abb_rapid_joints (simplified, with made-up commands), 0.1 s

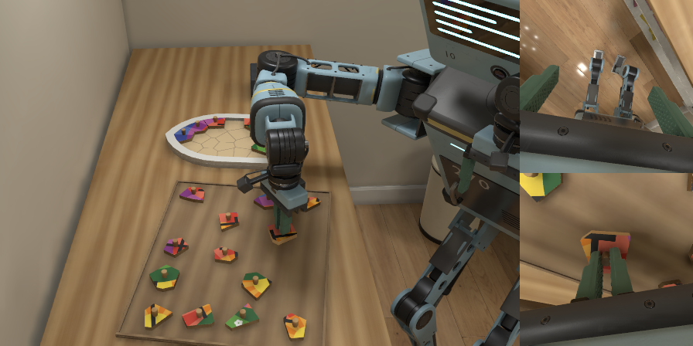R joints 131 52 -95 109 -85 90 66, 499 -258 78, 1 0 -100, -18 -98 0, 11. L joints 139 27 -60 115 -58 115 -81, 350 107 290, 0 0 -100, 0 -100 0, 110. Torso joints 337. Base. Camera 1142 413 915, -52 -61 -60, -75 66 -1
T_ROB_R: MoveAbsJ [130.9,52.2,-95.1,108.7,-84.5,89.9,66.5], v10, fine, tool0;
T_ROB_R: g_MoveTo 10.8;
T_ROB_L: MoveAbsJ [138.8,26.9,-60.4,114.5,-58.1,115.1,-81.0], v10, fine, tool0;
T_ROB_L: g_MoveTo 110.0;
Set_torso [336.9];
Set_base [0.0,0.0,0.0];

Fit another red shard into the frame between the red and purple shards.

T_ROB_R: MoveAbsJ [132.3,61.5,-95.8,113.4,-84.1,91.1,63.4], v400, fine, tool0;
T_ROB_R: g_MoveTo 7.0;
T_ROB_L: MoveAbsJ [139.1,26.7,-60.3,114.3,-57.9,115.3,-80.9], v20, fine, tool0;
Set_torso [334.4];
Set_base [0.1,0.1,0.0];
